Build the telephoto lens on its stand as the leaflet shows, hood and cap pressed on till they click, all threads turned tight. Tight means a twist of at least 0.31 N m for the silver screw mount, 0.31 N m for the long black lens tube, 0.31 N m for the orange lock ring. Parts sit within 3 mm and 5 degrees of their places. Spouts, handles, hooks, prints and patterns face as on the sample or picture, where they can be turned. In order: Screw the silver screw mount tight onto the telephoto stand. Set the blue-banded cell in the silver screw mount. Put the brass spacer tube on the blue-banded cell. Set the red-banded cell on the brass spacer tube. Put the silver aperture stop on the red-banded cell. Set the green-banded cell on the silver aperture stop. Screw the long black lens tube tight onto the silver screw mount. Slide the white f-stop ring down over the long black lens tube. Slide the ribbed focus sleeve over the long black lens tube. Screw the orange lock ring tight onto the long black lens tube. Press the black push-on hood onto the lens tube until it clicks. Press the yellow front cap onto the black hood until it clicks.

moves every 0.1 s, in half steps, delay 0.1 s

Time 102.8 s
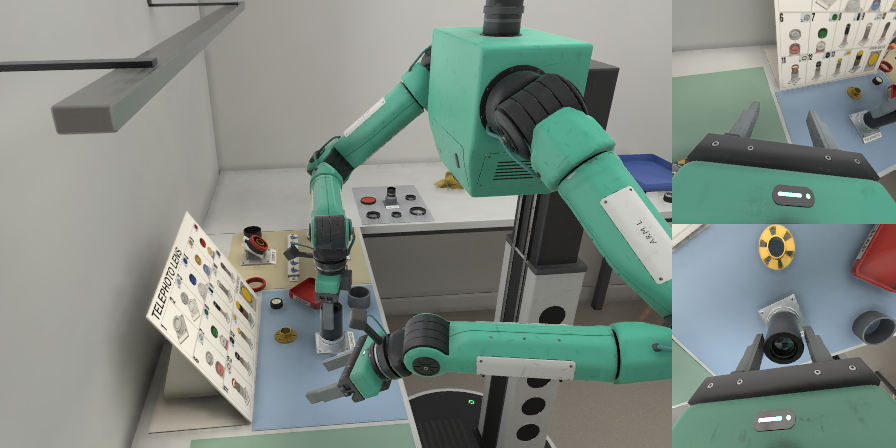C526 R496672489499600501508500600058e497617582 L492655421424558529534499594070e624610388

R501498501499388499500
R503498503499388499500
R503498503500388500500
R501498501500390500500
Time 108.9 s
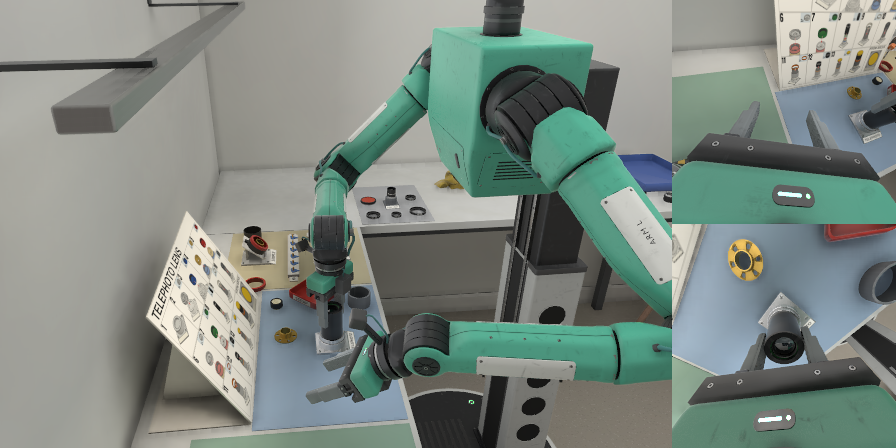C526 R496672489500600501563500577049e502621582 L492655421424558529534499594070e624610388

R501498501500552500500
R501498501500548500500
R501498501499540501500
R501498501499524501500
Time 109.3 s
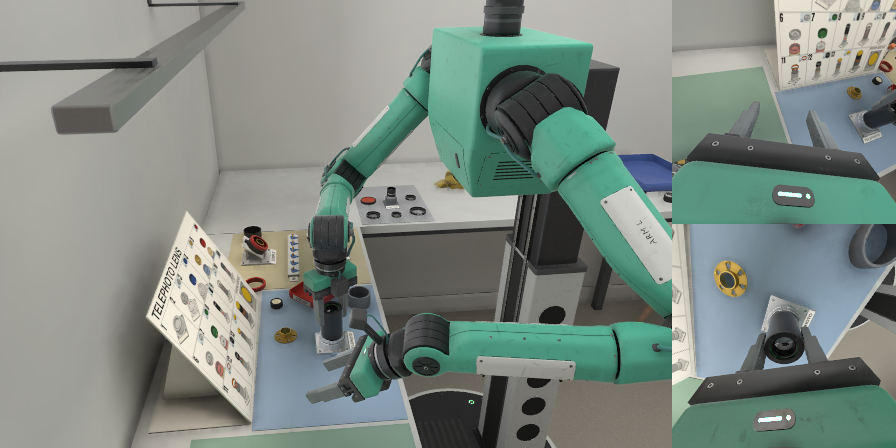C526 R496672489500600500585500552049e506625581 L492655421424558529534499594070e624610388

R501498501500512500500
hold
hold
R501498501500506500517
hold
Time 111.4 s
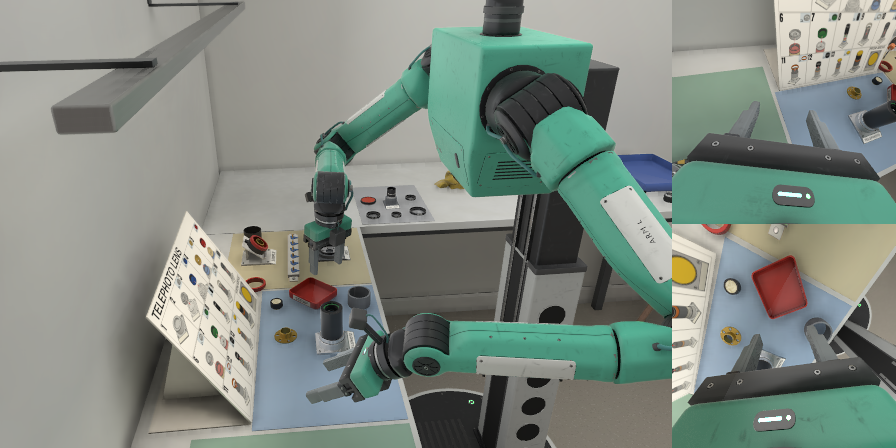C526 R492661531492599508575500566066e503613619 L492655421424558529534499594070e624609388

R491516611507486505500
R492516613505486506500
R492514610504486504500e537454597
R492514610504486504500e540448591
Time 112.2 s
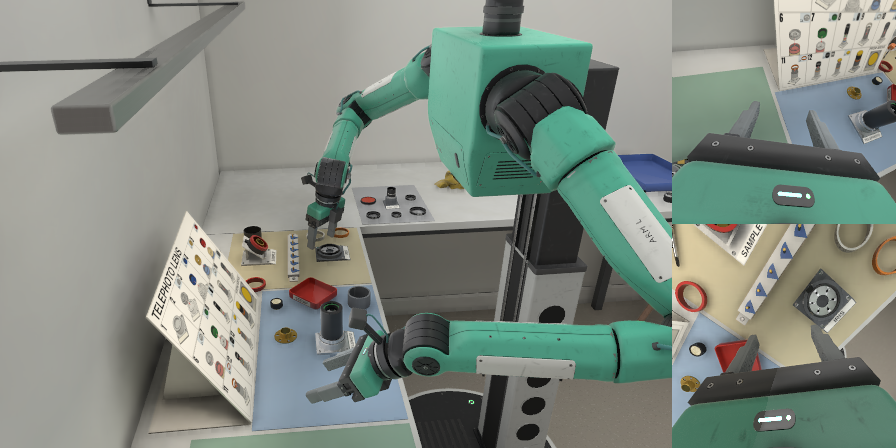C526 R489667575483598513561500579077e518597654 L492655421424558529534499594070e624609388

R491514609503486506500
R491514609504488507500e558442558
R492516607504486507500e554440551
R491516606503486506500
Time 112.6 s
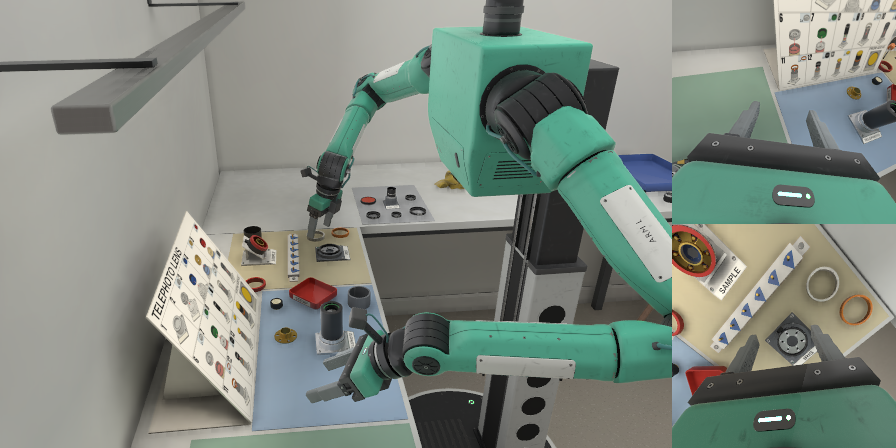C526 R487671598478597514552500585077e532585668 L492655422424558529534499594070e624609388

R493520602504486504500
R495524589504488504500
R497526562503490506500
R500524535
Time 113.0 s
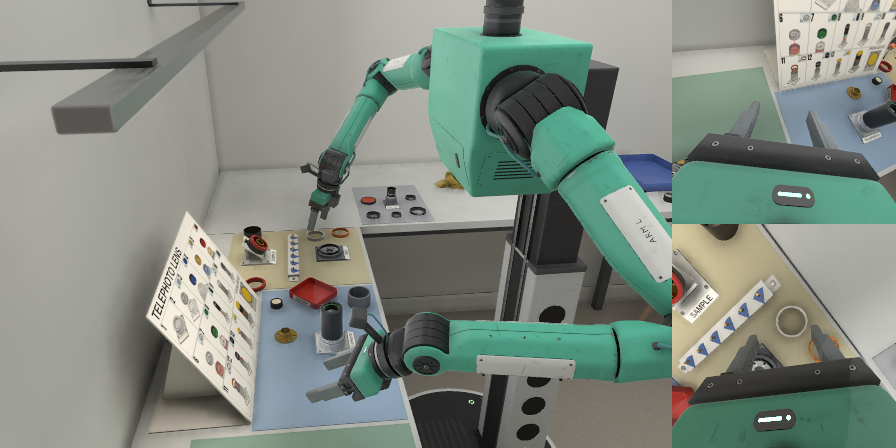C526 R485676618473595514544500590077e542575676 L492655422424558529534499594070e624610388

R499514514501498501500
R498504504
hold
hold
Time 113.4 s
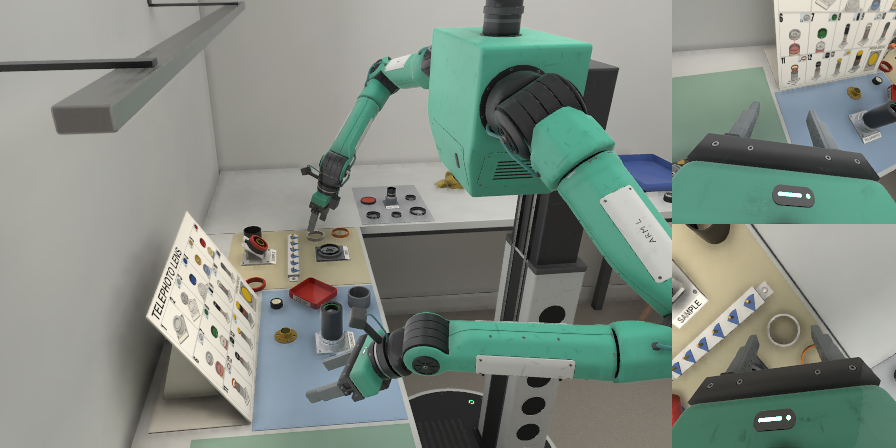C526 R485678621472595514542499591077e544575677 L492655422424558529534499594070e624610388

hold
hold
R503498497
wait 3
R500510500
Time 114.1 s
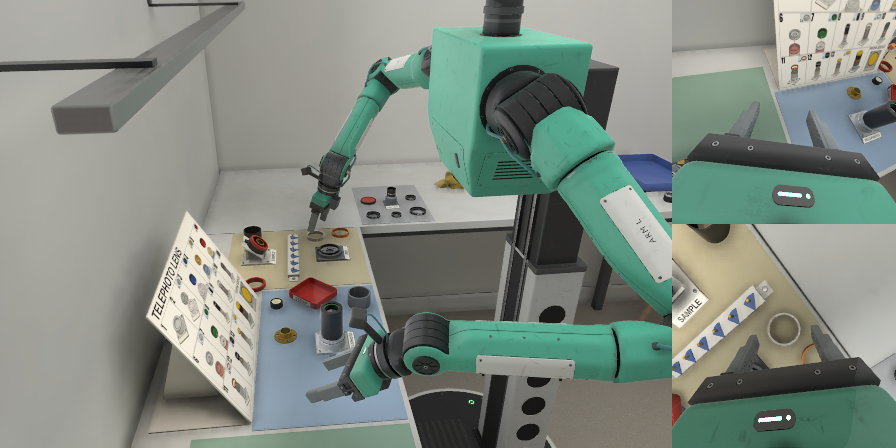C526 R485678621472595514542499591077e544575676 L492655422424558529534499594070e624610388

R496524501
R494536503
R494538503
R496530501
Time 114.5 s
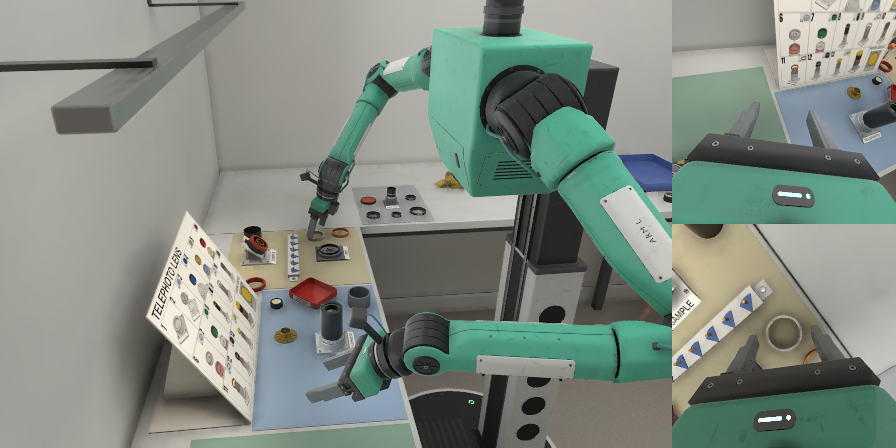C526 R484684621472595514542499591077e543577675 L492655422424558529534499594070e624610388

R497518500
hold
R503500500
R503498500499500501469
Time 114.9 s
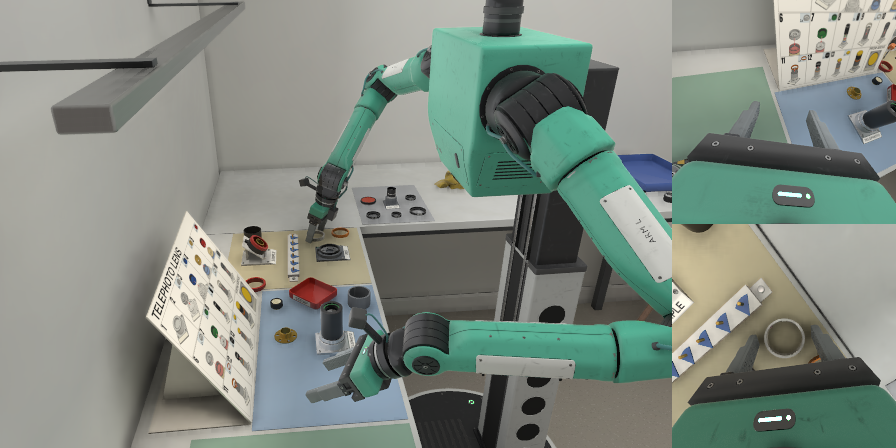C526 R483688621472595514542499591077e541580674 L492655422424558529534499594070e624610388

hold
hold
hold
hold
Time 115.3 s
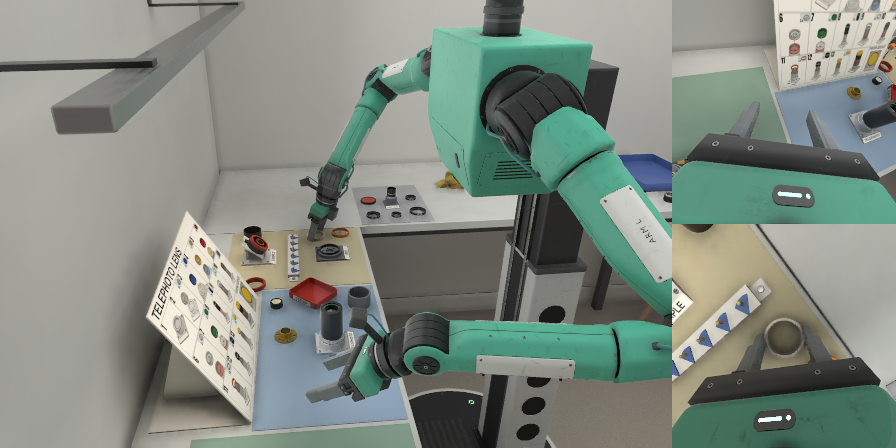C526 R483688621472595513542500591057e542580674 L492655422424558529534499594070e624610388

hold
R500486500500496500500
R500472497500492500500
R503454486500488500500
R504442469500482500500e500476506
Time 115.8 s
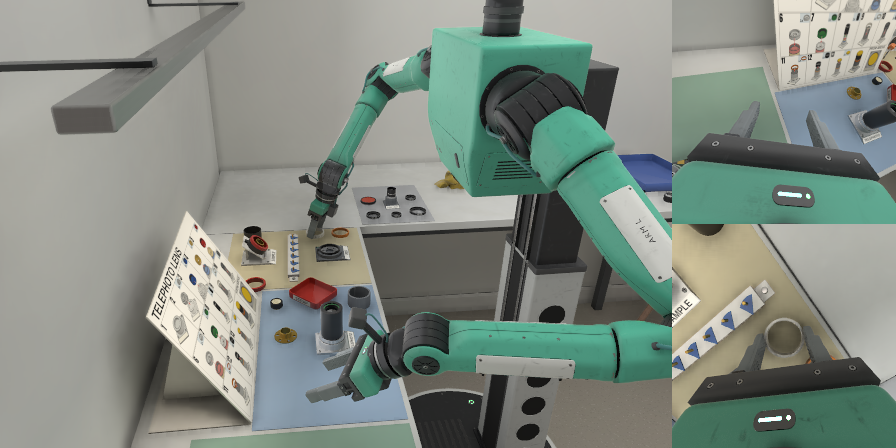C526 R483684621471595512539500592057e542578675 L492655422424558529534499594070e624610388

R506442441500476500500e486484499
R508450411500472500500
R512464394500470500500
R511472390500470500500
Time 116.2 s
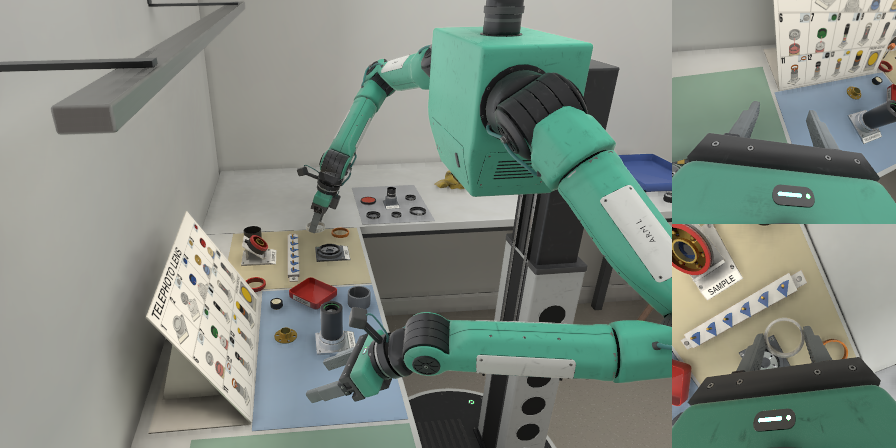C526 R484672604469595506519500598057e538578674 L492655421424558529534499594070e624610388

R511476390500470500500
R511478390500470500500
R511478390500470500500e440540452
R512478389500470500500e434538446
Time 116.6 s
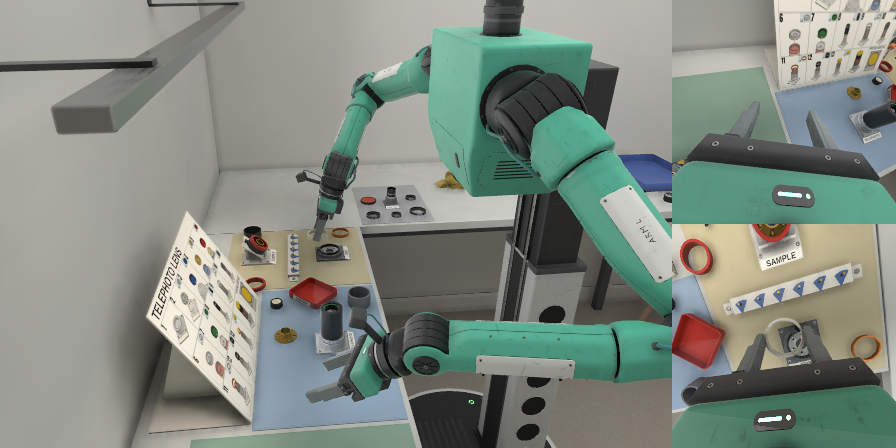C526 R486668583469595500499499600057e530585668 L492655422424558529534499594070e624610388

R513478390500470500500e435536440
R513478390499470501500e438538435
R513478390499470501500e437534428
R513480390500470500500
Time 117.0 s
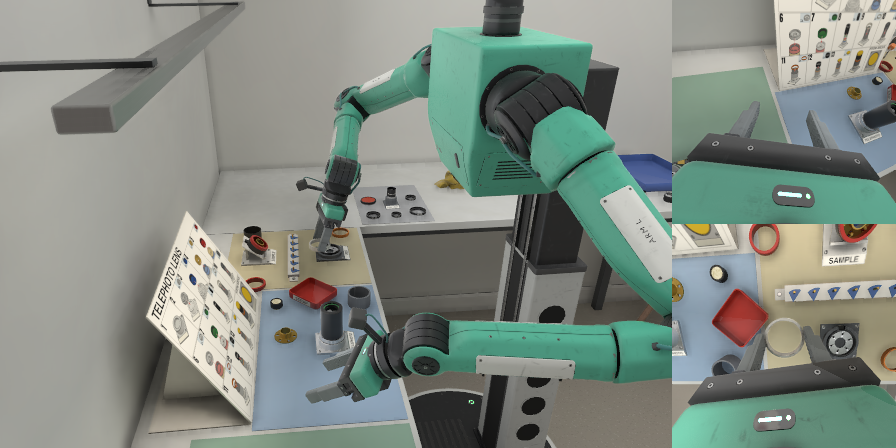C526 R488664560469595493477499597057e517593655 L492655421424558529534499594070e624610388

R512478389499470499500
R513478390499470499500
R512478392499470501500e443516408
R512478392499470501500e445510404
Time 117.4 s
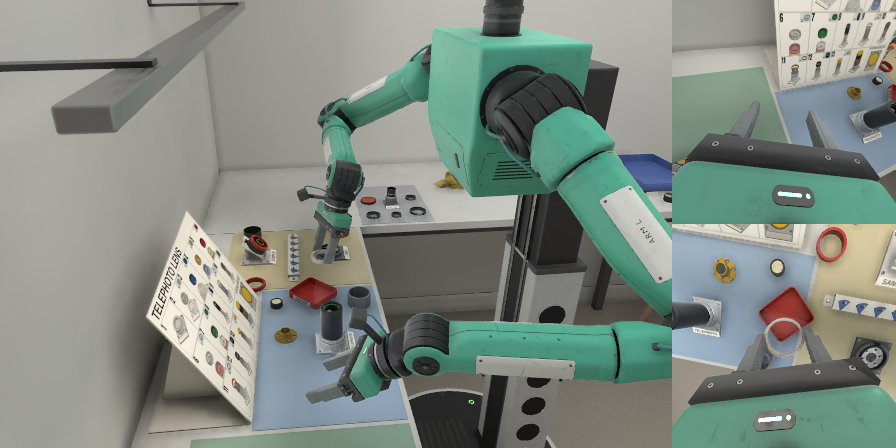C526 R490660536472595487456500590057e504599638 L492655421424558529534499594070e624610388

R513478393500470500500e449506403
R515478392500470500500e455506400
R515480392500470500500e461502398
R513482393499470501500e466498398
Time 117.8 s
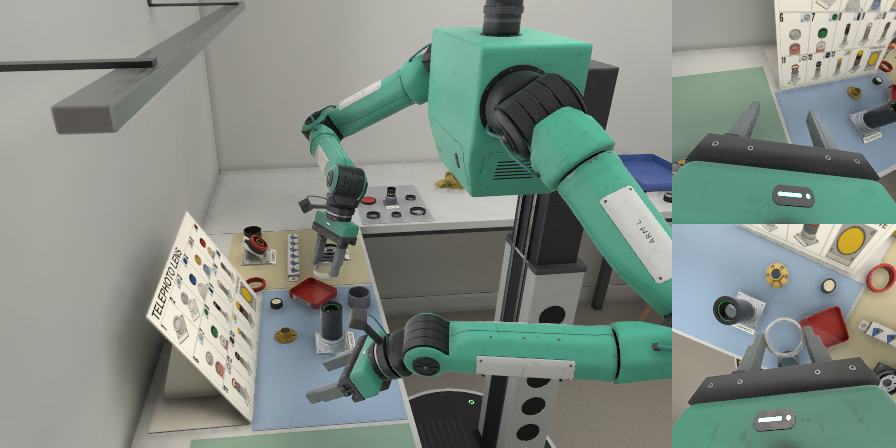C526 R493655510476595481435499576057e491601611 L492655421424558529534499594070e624609388

R513488399497472500500
R511496408497474500500
R510508434499480501500
R507516464500488500500
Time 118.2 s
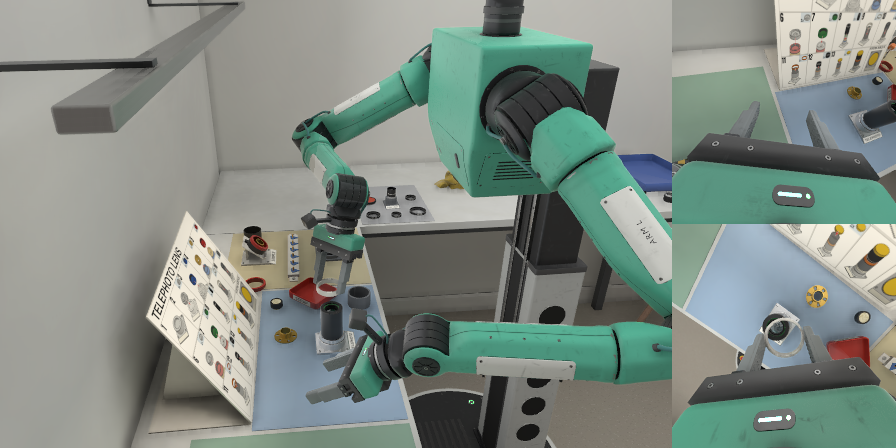C526 R495654491480595476423499564057e487601597 L492655421424558529534499594070e624610388

R505512487500494500500
hold
hold
hold
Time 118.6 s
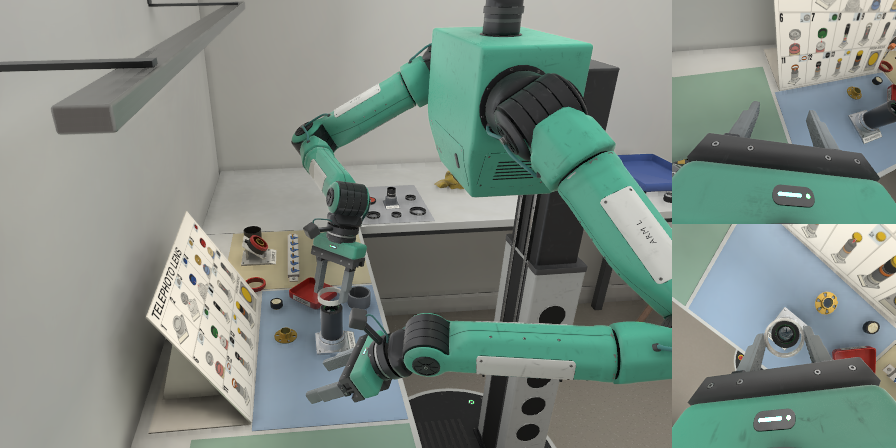C526 R495657488480595476421499561057e487602592 L492655421424558529534499594070e624610388

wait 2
R501500504
hold
R501498504
hold
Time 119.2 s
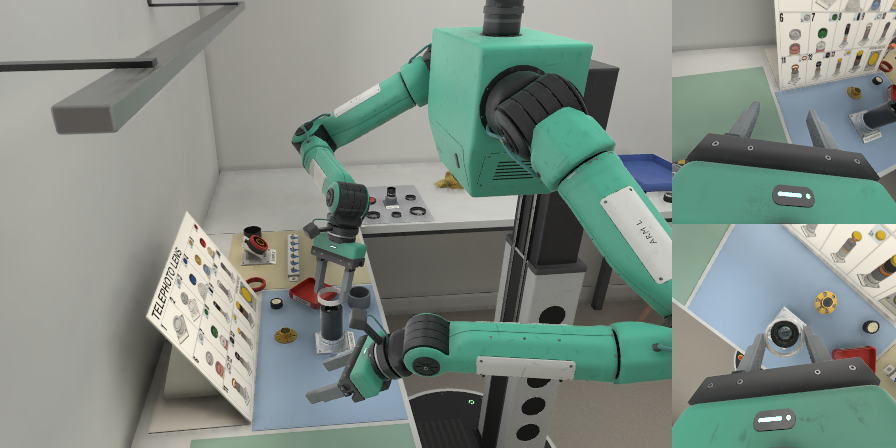C526 R495657489480595476421499561057e487602592 L492655421424558529534499594070e624610388

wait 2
R501508501
R501518501
R501520501
R501514501
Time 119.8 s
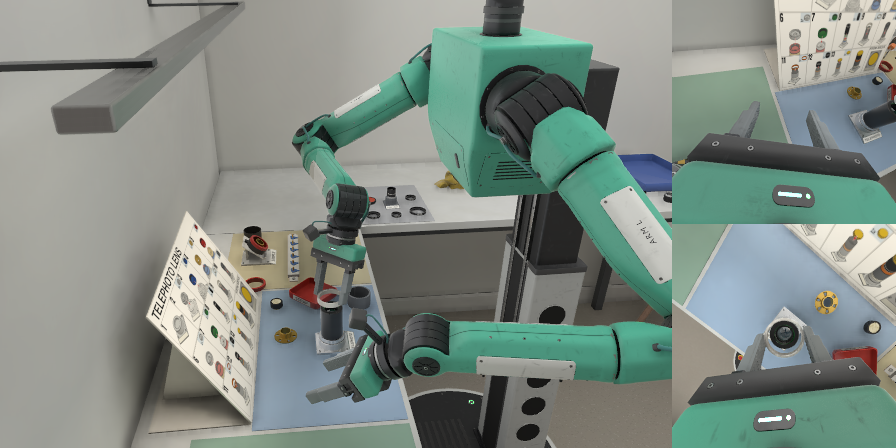C526 R495659489481595476421499561057e488603592 L492655421424558529534499594070e624610388

R501510501
R501508501
R503506503
R503506503
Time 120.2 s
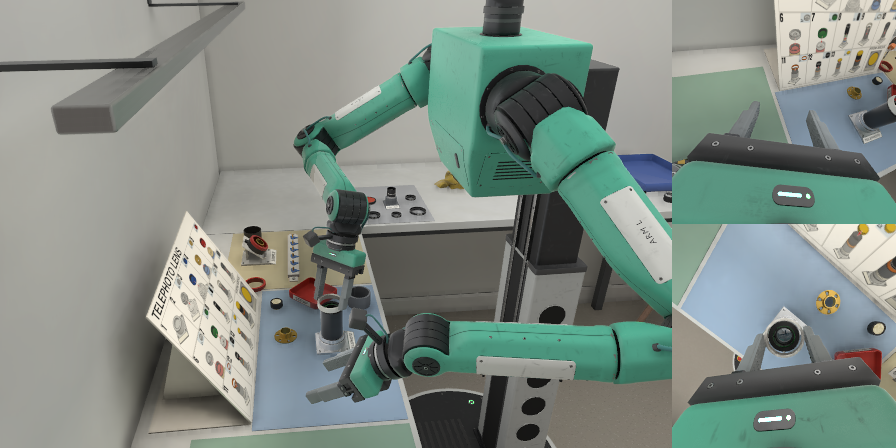C526 R495662488480595476421499561057e489604592 L492655421424558529534499594070e624610388

R503506503
R501506501
R501506501
R501506501
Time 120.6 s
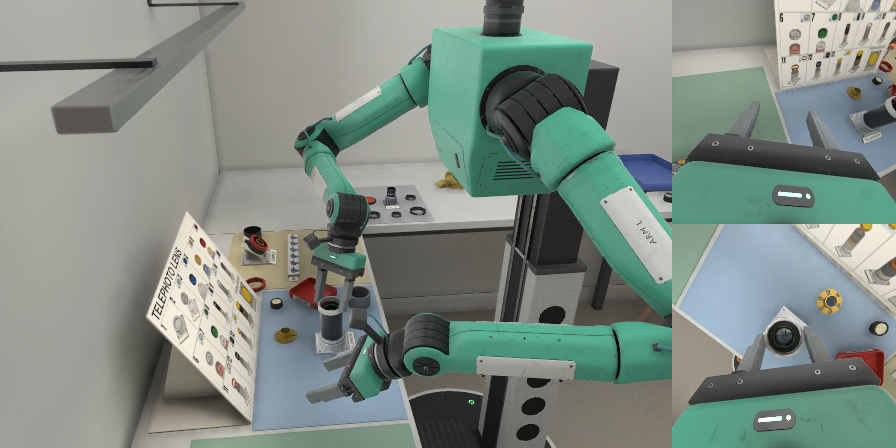C526 R495663488481595476421499561057e489605593 L492655421424558529534499594070e624610388

hold
hold
hold
hold
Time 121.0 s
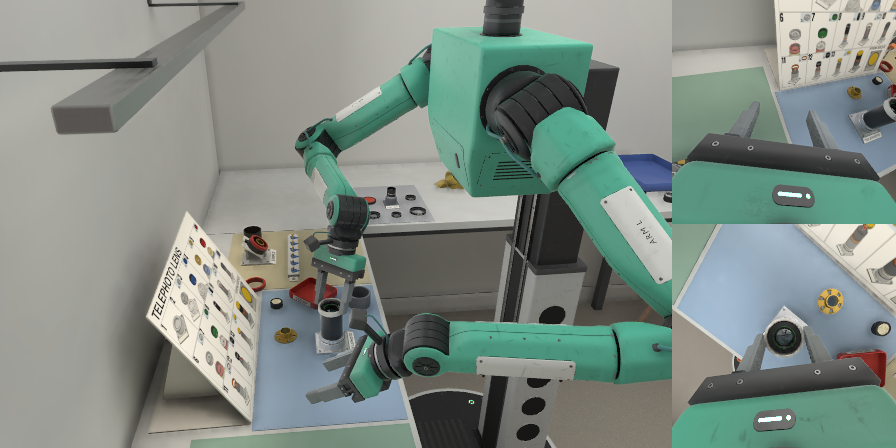C526 R495664488481595476421499561057e489605592 L492655421424558529534499594070e624610388

R500518503
R500540503
R500550503
R500548503
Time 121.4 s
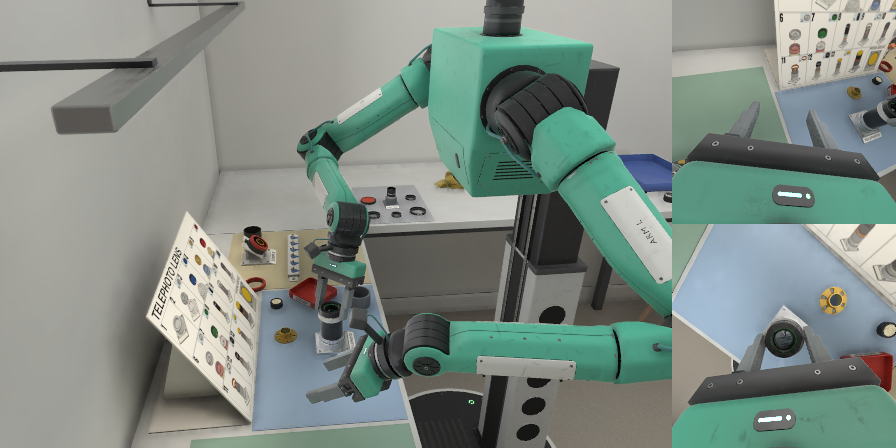C526 R495670488481595476421499561057e491607592 L492655421424558529534499594070e624610388

R500540503
R500530503
R500520503
R500514503
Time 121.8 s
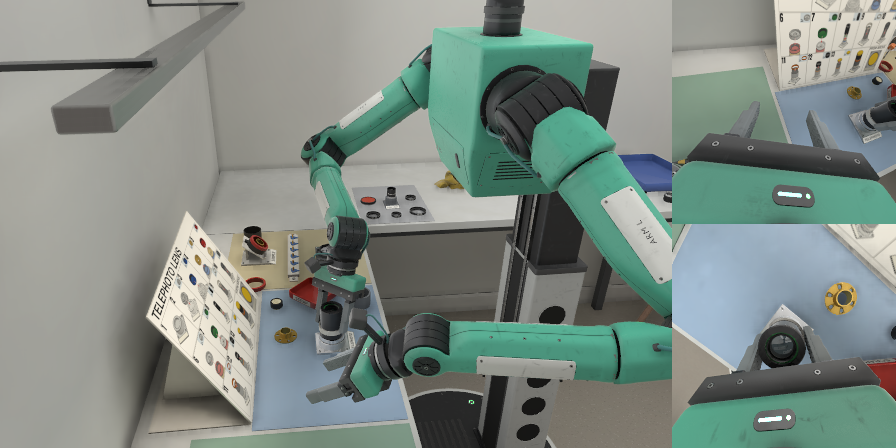C526 R495677489481595476421499561057e493611592 L492655421424558529534499594070e624610388

R500510503e497498494
R500508503
R500508503
R500506503
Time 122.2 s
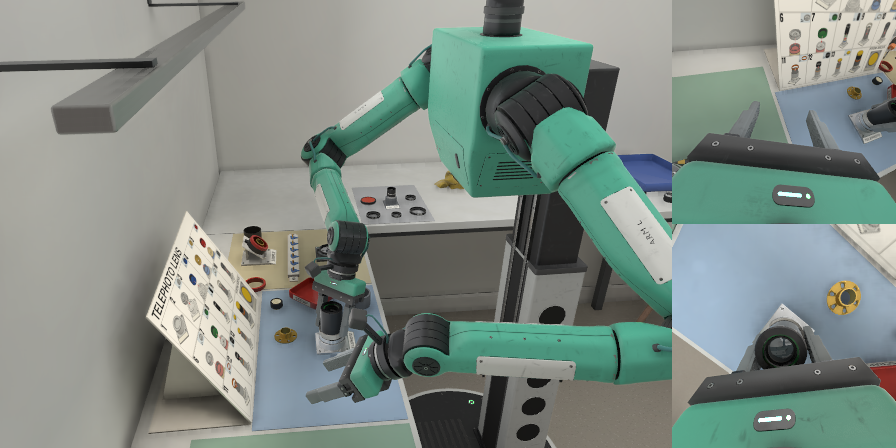C526 R495680488481595476421499561057e493611592 L492655421424558529534499594070e624610388

R500504503
hold
hold
R500500503501500499517
hold
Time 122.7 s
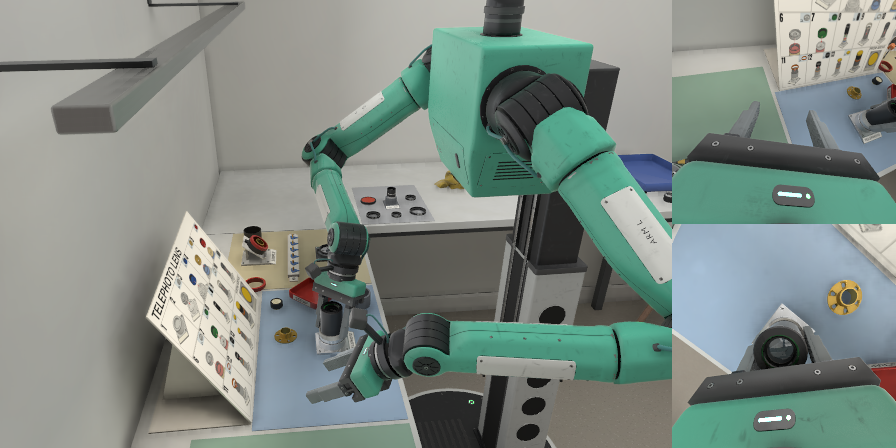C526 R495680489481595475421499561057e494611592 L492655421424558529534499594070e624610388

R501498501
hold
hold
hold
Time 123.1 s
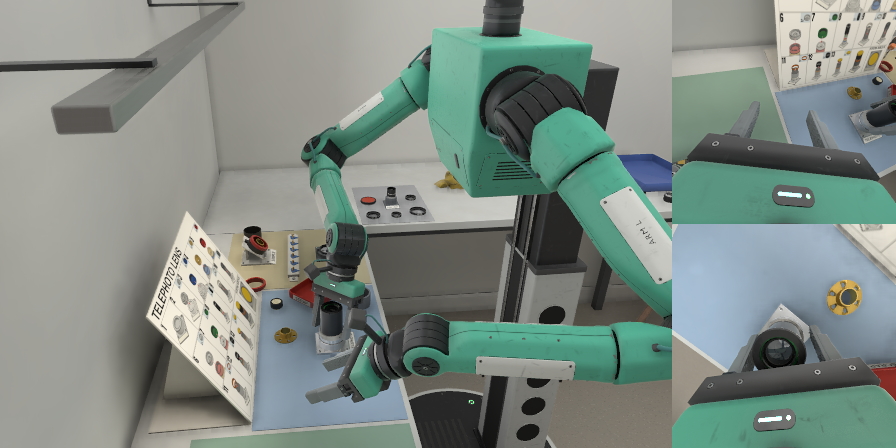C526 R495681489481595476421500561074e493611592 L492655421424558529534499594070e624610388

hold
hold
R501484501 L504496516499502501500
R501468501 L508496533500506500500e497500500
R501444504 L516494559500512500500e494502500
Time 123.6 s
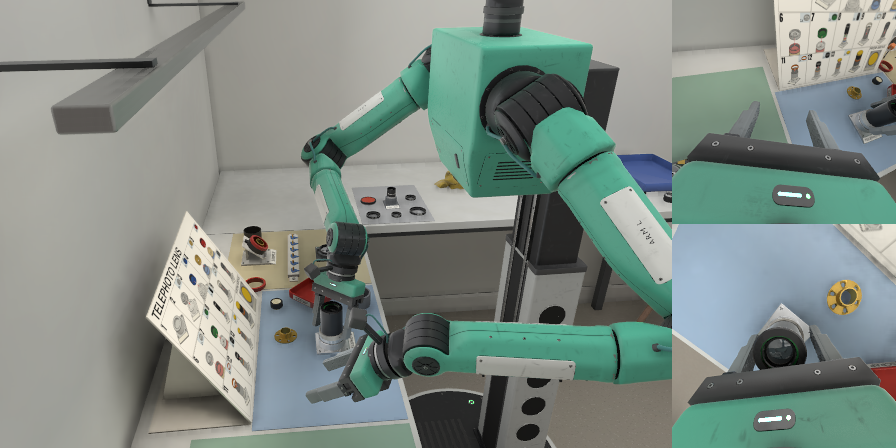C526 R495679488481595476421499561074e493610592 L492655423424558529535499594070e624610388

R502424509 L520492582500518500500e493508504
R499414525 L522490599499520499500e490518509
R495414545500502500500 L524488606499522499500
R491434570497506503500 L525488610500524500500
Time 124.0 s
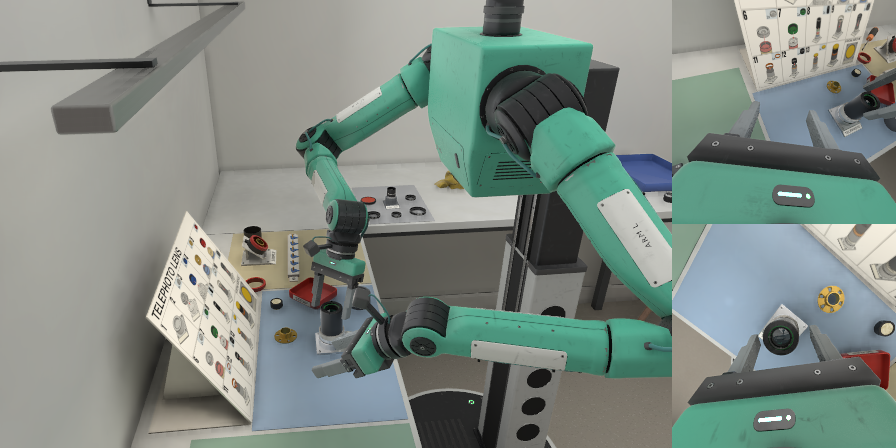C526 R495665491481595476421500561074e489605595 L495654437428558537545499589070e623612390

R488456587496512504500 L528490610500524500500
R486478600494514505500 L526490609499524499500
R485492603494514505500 L526490606499524499509
R484500604494516505500e536482608 L526490606500524500500
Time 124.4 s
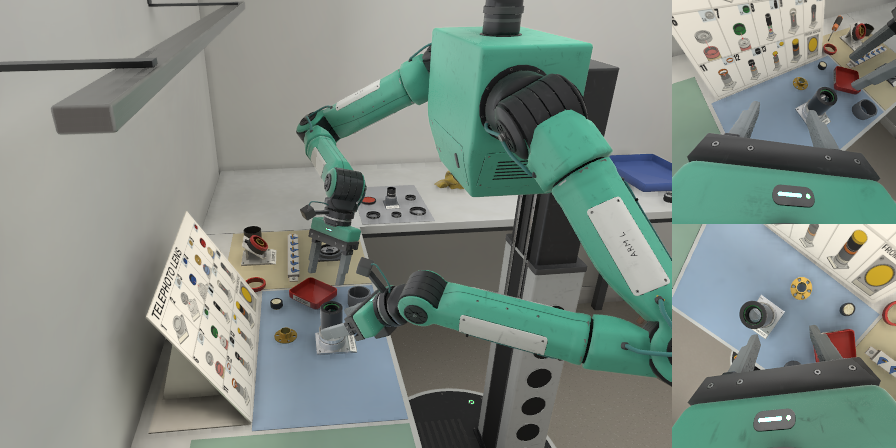C526 R492655508477594475425499566074e491599613 L500652460435559548559500580070e620618394

R483502603495516507500e542478605 L526490606501524499500
R484502604495514507500e549474604 L525490607500522497500
R484502604495514507500e558472602 L526492606499522499500
R485502606494516505500e565468601 L528498607500524500500
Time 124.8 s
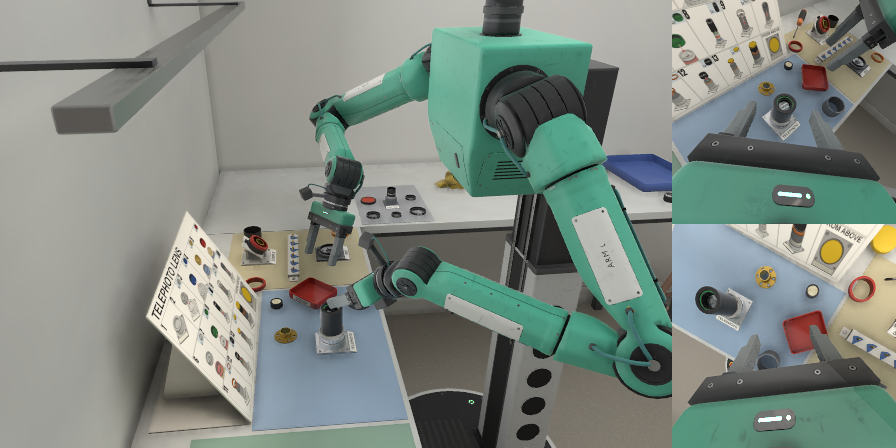C526 R488655529470592474433499574074e500595635 L505650483445560558572499569079e614627401

R485502603494516505500e569466594 L528508605500524500500
R484502601495514507500e571462587 L525526599499524499500
R484500601495514507500e573456580 L524542592499524499500
R484500596495514507500 L522560580500522500500
